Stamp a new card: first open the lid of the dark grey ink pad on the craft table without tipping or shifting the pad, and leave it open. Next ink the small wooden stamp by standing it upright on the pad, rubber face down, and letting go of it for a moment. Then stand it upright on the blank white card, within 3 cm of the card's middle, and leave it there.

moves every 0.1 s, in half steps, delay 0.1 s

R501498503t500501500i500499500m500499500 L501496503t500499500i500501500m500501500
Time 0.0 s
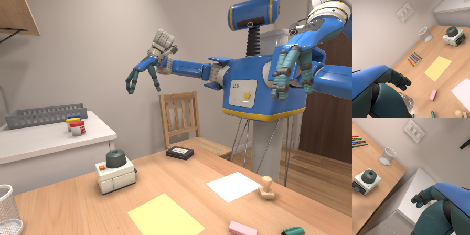C513 R471511427500600500413500450096t515488623i521606624m504606625e486481522 L564510341500600500587500550096t515512623i521394624m504394625e646517354

R503504502498498499500t500508501i500492501m500495500 L493502512502498501500t500489501i500512501m500512500e504494500
R512514500495494497500t500512503i500492502m500494500 L482512529503494504500t500491501i500510501e515486502
R520526497490490494500t500507501i500494501m500495500 L466526549503490506500t500493501m500510500e509490500
R525538496489486491500i500497500m500495500 L454536566506488510500m500499500
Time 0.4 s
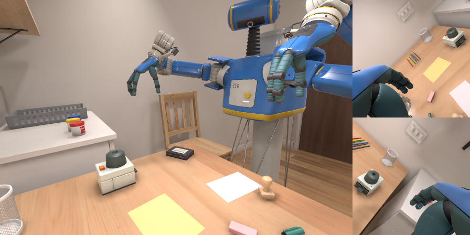C513 R473514427502600497415500447086t515498625i521598626m504601625e486484524 L561513346498600502585501553083t515503624i521405625m504405625e648515354

R528544495487482490500i500499500m500499500 L445542575508486511500t500490501i500506501m500502500
R529546493485482489500t500514501i500491501m500494500 L442542575508484511500t500497500i500502500
R529544493485482489500t500501500i500500499m500499500 L444542576508484511500t500490501i500507501m500505500
R529544493485484489500t500510500i500494500m500495500 L446542577508484511500t500501500i500499500m500501500
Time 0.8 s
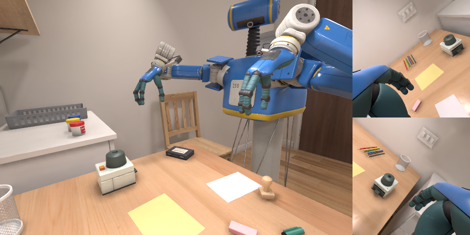C513 R478522425509599489421500438075t515504626i521592626m504596625e485490527 L550521360491599506579504561075t515497625i521408626m504407625e644517353

R529544493485484489500t500493499i500505499m499500500 L446544577508484511500t500503499
R529546493485482489500m500501500 L445542575508484511500i500497499
R529546493485482489500m500501500 L445544575508484511500
R529546493485482489500i500501500 L444542576508486511500
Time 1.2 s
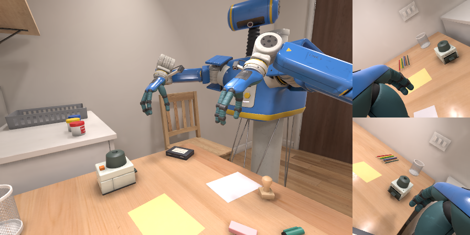C513 R485533422519596480431499428082t515499625i521596625m504596625e485500533 L537532377482598510570506571077t515499624i521408625m504408625e628523351

R532548492485482489500 L446544577508486511500
R533552491485484489500 L446542576508484511500
R534556489487484490500 L445546575508484511500
R532558488489486491500 L446548573509486509500
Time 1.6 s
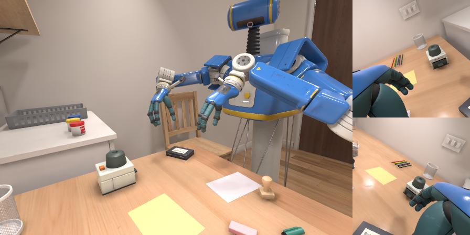C513 R492544420529592474440496420083t515498625i521596626m504596625e486510535 L525542392473596513561507579077t515499624i521407625m504407625e610533356

R529560489490488494500 L449556568507488508500
R529562489491490495500 L451564560505490507500
R526556490493494496500 L458566547503492506500
R522544489 L468558533503496504500
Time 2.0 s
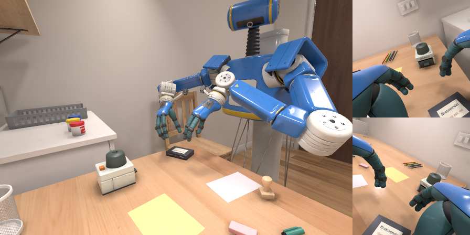C513 R497556417534589471445493416083t515498625i521596626m504596625e488517536 L515553404468594514555507583077t515499624i521407625m504407625e600541363

R516532493 L480546519
R512522495 L490534510
R506510497 L497518505
hold
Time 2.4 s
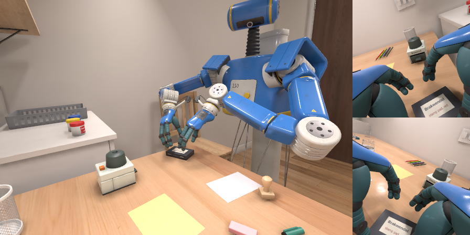C513 R500562415534589470446493416083t515498625i521596626m504596625e489522534 L511562408467593514554506584077t515499624i521407625m504407625e598547367

R502498501 L502498501
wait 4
R502496501 L502496501
R503494502 L502494501
hold
hold
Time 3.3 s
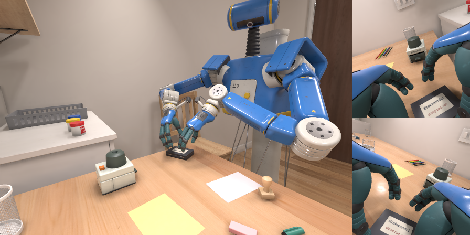C513 R500562415534589470445493417083t515498625i521596626m504596625e489523534 L511562408467593514554506584077t515499624i521407625m504407625e599547368

hold
R504510497 L497510501
R506522494 L495524502e504504500
R507536492501498498500 L495536502e508508502
R507538492 L496538500e511510504
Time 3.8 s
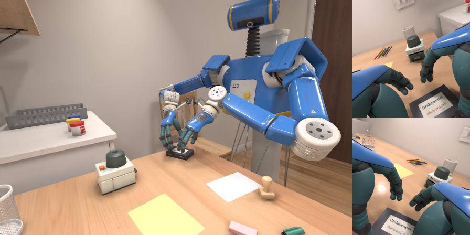C513 R501566415535589470446493416083t515498625i521596626m504596625e490525533 L510566408467593515555506584077t515499624i521407625m504407625e599548368

R505530496 L497530501e510510506
R504518500 L501518503e507506504
L502506501
R502500501
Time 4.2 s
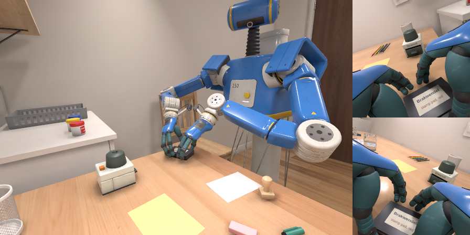C513 R502572414535589471446494416083t515498625i521596626m504596625e491528532 L510571408467593515555506584077t515499624i521407625m504407625e601549369

hold
L502498501
hold
R502498501
R502500501 L502500501
R502502501 L502502501
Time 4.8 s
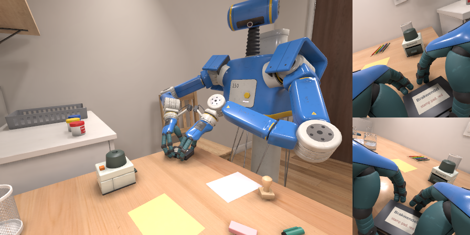C513 R502572414535589470446493416083t515498625i521596626m504596625e491528532 L510572408467593514554506584077t515499624i521407625m504407625e601550369

R502502501
hold
hold
R502498501t500511500i500489500m500488500 L500498500t500487500i500512500m500512500
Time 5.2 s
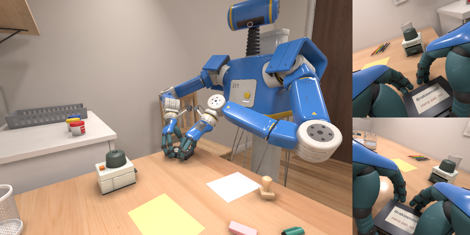C513 R502572414535589471446494416083t515498625i521596626m504596625e491528532 L510572408467593515555506584077t515499624i521407625m504407625e601550369

R502494501 L500496500
Rt500511500i500490500m500488500 Lt500487500i500512500m500512500
Rt500498500i500501500m501500500 Lt500495500i500501500m500498499
Rt500508500i500496500m500498499 L502496501t500485499i500506500m500501499
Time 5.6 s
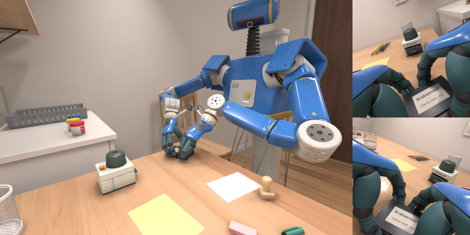C513 R502572414535589471446494416067t516504625i521587626m504586626e491528532 L510572408467593515555506584062t515493624i521417625m504416626e601550369

Rt500519499i500489500m500495499 Lt501475497i499512499m500504498
Rt501526498i500484499m500491499 L502496501i499514499m500507499
Lt502474496i499518498m500511499
Rt501525497i499481498m500488498 L502498501
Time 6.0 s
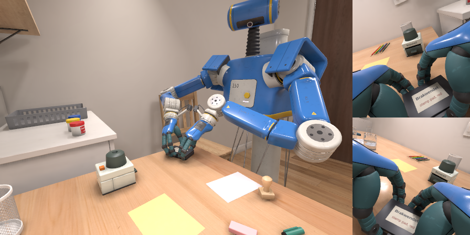C513 R502572414535589470446493416064t515508625i521587626m504587625e491528532 L510572408467593515555506584060t515490624i521416625m504416625e601550369

R502498501 L502500501i500518498
L502502501
Rt502525497i500483499m500490499 L500504500
hold
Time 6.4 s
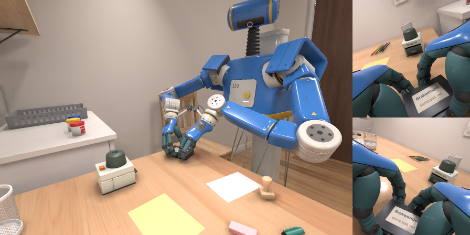C513 R502572414535589470446493416064t515507625i521586625m504586625e491528532 L510572408467593515555506584059t516491624i521416625m504416625e601550369

R502498501
hold
hold
R502496501503502499500 L502504501
R500496500504502497500 L502506501
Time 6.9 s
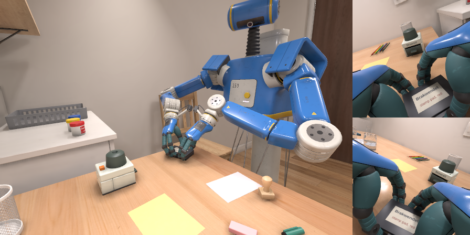C513 R502572414535589471446494416064t515508624i521587625m504586625e491528532 L510572408467593515555506584059t516491624i521416625m504416625e601550369

R500494500507500495500
R498494499511498492500
R499490497517500491500
R499490497521500487500
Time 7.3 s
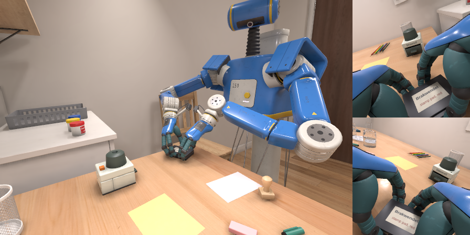C513 R502571414539589477446502416064t515508624i522587625m504587625e490525529 L510572408467593515555506584060t516491624i521416625m504416625e601550369

R498490495525500484500t504524498m500489499
R497490494529500482500
R497488494529500482500
R497490494529500482500
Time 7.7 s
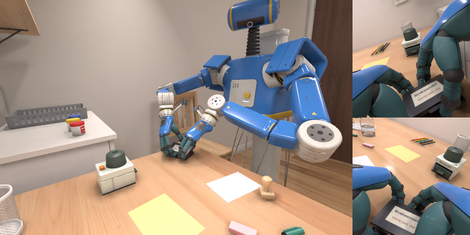C513 R501569413550587493447524418064t516507625i521586626m504587625e488520521 L510572408467593515555506584060t517491624i521416625m504417625e601550369

R497490494529500482500 Lt499472496m500508499
R497492494525500484500
R498494495517500491500
hold
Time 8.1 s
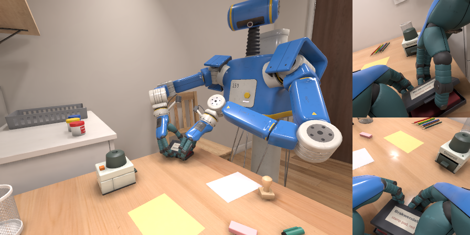C513 R501568412558581506451541423064t516507625i521586626m504587625e488517513 L510572408467593515555506584061t516491624i521415625m504417625e601550369

R502498501
hold
hold
Rt501513500i499492500m500494500 L502504501t499486499i500510499m500504499
Rt501500500i500500501m500499500 L502502501t500499500i500501500m500501500
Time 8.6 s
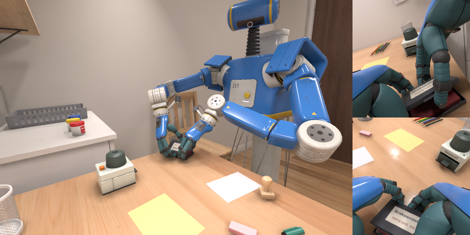C513 R501568412558581507451542424065t516507625i521586626m504587625e488516512 L510572408467593515554506584061t516491624i521415625m504417625e601550369

R502496501t500498500i500502500m500502500 L502500501t500502500i500498500m500498500
Rt500496500i500504500m500504500 L501496503t500504500i500496500m500496500
Rt500493500i500509499m500509500 L501494503t500510500i500490500m500489500
R501496503t500492500m500509500 L502492501499500502500t499513500i500487500m500488501
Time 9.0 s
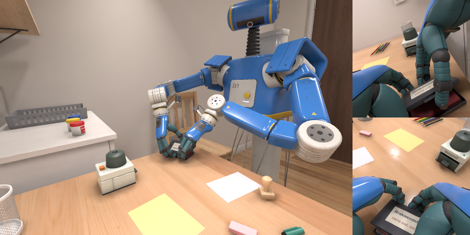C513 R501567412558581507451542424074t516501625i521591626m504590625e488516512 L510572408467593515555506584072t516497624i521409625m504412625e601550369

R499494502494500503500t499496500m500510500 L501490498502500505500t499508500i500494500m500491500
R497492501486500508500i500501500m500509500 L503488495503500511500t499502500
R498494503479500513500 L508484490507502520500m500499500
R503494506472500517500m500501500 L513482484511502529500
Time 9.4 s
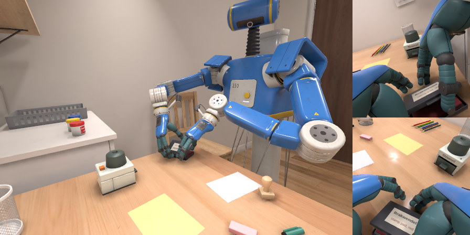C513 R500567412554584500449533421086t515497625i521596625m504600625e487517516 L510570407460590517554508584087t515505624i521403626m504403625e605550368

R507496508469500519500m500497500 L512484479514502533500t500499500
R506496506468500521500m500496500 L505488478514504533500e573498488
R503496504469500519500 L496494479510504526500
R500494500469500519500 L492502482508502518500
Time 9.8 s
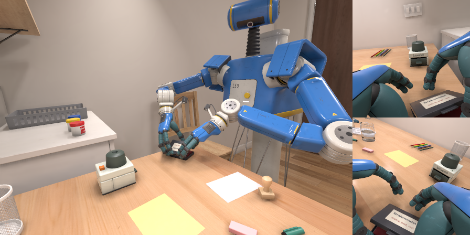C513 R500566412541589481446507416084t515497625i521596625m504597625e488521526 L510567403443578526554512583086t515504624i521403625m504403625e620550365

R500492500470500520500 L492506489
R500490500470500520500 L497508496
R500488500471500518500 L500508500
R500486500474500518500 L500508500
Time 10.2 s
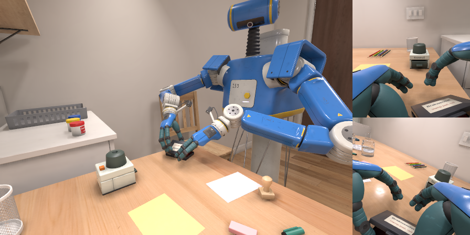C513 R499565411529588462447482417084t515497625i521596625m504596625e491527533 L509569401440575528554512583086t516504624i521403625m504403625e622551366

R500488500484500512500
R500494500 Lt498499500
L501504503t497499500
hold
Lt496499500
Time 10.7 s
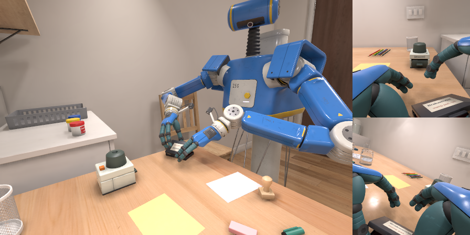C513 R499563411524587456448474419084t515497625i521596625m504596625e492529535 L509569401440575529554512583086t517503624i521403625m504403625e622551366

hold
Lt495499500
R500500500
Lt494499500
L499504502
Lt494499500
Lt494499500
Lt493499500
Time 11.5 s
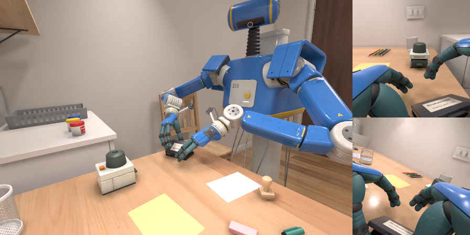C513 R499564411524587456448474419084t515497625i521596625m504596625e492529535 L509569401440575529554511583086t516503625i521403625m504403625e622551366

R498494499496502503500
R498486499491502509500
R497476494490502510500
R492470489493500508500
R488464480499500506500 Lt493500499
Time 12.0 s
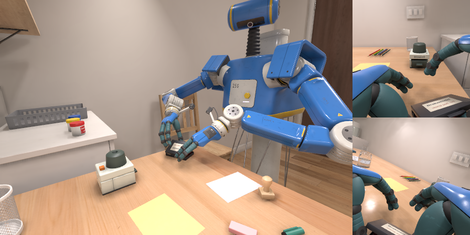C513 R498561410519585451448467421084t515497625i521596625m504596625e493531535 L509569401440575529554511583085t516503625i521403625m504403625e622551366

R483462472502502505500
R479464463503502504500
R475470459503502504500
R472478455503502504500
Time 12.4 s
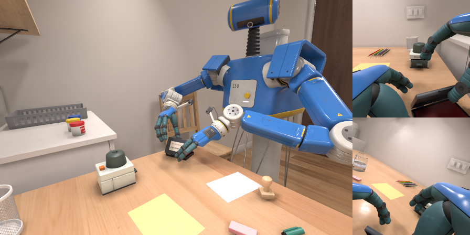C513 R494554403516586452449466421084t515497625i521596625m504596625e490526528 L509569401440574529554511583086t516503624i521403625m504403625e622551366

R472488455
R476494461 Lt492499500
R482500471
R488502484 L502504501t492499499
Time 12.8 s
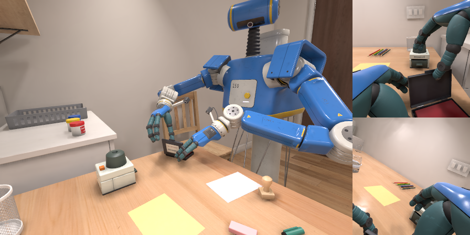C513 R489552395515587453449466421084t515497625i521596625m504596625e489524520 L509569401440574529554511583086t516504625i521403625m504403625e622551366

R495500493 L502502501
R501496503 L502496501
R508490511 L502488501
R510478519 L505480498
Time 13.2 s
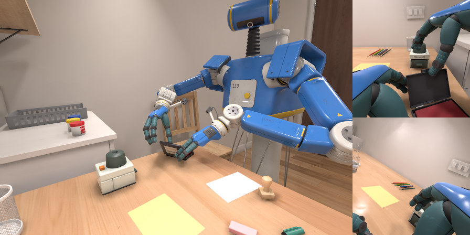C513 R488552394515587453449466421084t515497625i521596625m504596625e489523520 L509568401440575529554511583085t512503624i521403625m504403625e622551366

R508468527 L514470492t498500500
R503462531 L522460485t504501501
R497466530 L528456479t506501501e524462474
R494476524502500501500 L526464482t506500501
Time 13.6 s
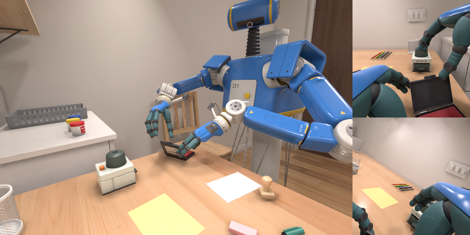C513 R489546399515587453449466421084t515497625i521596625m504596625e488520525 L512562399440575528554512583086t510503624i521403625m504403625e625546362

L514480492
R500496504500500500500
hold
hold
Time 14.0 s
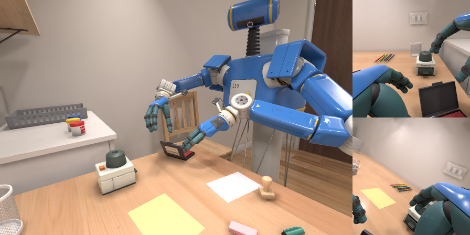C513 R488544401514587453449466421084t515497625i521596625m504596625e488519526 L514559397440575528554512583086t515503625i521403625m504403625e627544361

hold
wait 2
R503498504
hold
hold
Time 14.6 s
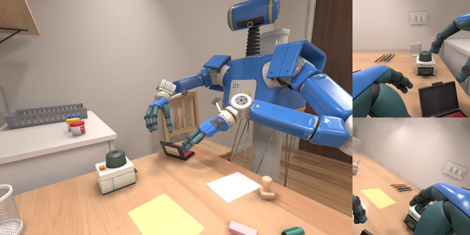C513 R488545401514587453449466421084t515497625i521596625m504596625e488519526 L514559397440575528554512583085t515503625i521403625m504403625e626544361

R502496501
hold
R498496503 L503494499t500496500i500506500m500506500
R486490522 L513478493t500490500i500512500m500512500
R471482543503500499500 L526460482497502496500t500490500i500511500m500512500
R462476568505500498500 L543454464492506489500t500491500i500511500m500512500
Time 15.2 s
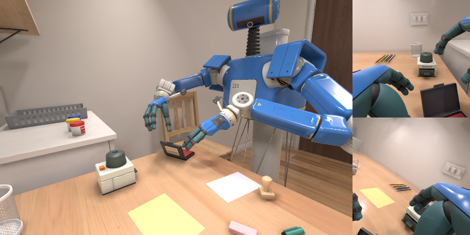C513 R486544404514587453449466421084t515497625i521596625m504596625e487518528 L516557395440575528554512583070t515496625i521412626m504411625e627543360

R460472588506500497500 L553460445488510484500t500491500i500505500m500505500e556400460
R462474598509500496500 L558474434485514478500t500491500i500504500m500505500
R464474601512500495500 L557484431482516474500t500503500i500501500m500501500
R467476601512500495500 L554488432481516473500t500497499i500507499m500505499
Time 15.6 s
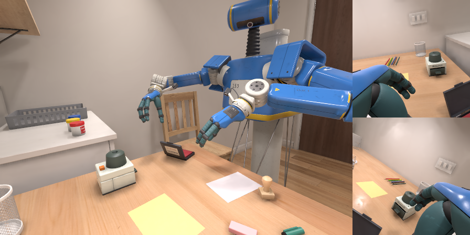C513 R477539424517590459448473419084t515497625i521596625m504596625e488506547 L528551382455586524563512577052t515487625i521419626m505420626e641519352

R466478598512500495500 L554490432481516476500i500503500m500503500
R471480585512500495500 L554492432482514474500t500496499i500502500
R478484568509500496500 L555492434482514474500t500495500i500503500m500502500
R485490547506500497500 L554494432481516473500t501488499i500509499m500505499
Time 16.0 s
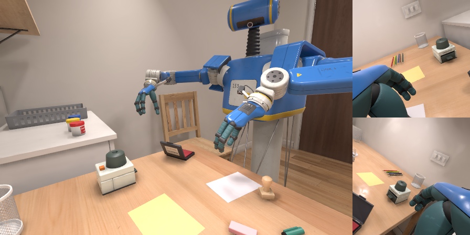C513 R472535442519592466447481418084t515497625i521596625m504596625e493498560 L540550367474595516573509568046t515484624i521424625m505423625e651496353

R490492531 L554494432481516473500t500499500i500499500m499500500
R496494516503500499500 L554496432481514473500t500503500
L553498433481514476500
L544512446486512481500
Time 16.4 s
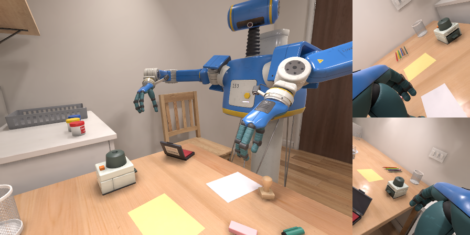C513 R470534446520593468447483417084t515497625i521596625m504596625e494497562 L551550352493600505581503558044t515482624i521423625m504424625e655478358

L531526465490508485500
L519532483
L508526493497502496500
L503512499
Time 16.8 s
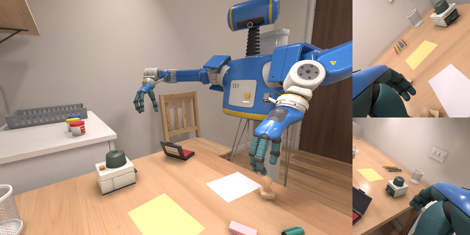C513 R470534446520593468447483417084t515497625i521596625m504596625e494497562 L556555347500600500584500555045t515483624i521423625m504423625e655479358

hold
hold
hold
L501510503t500495500i500505500m500505500
L499524502
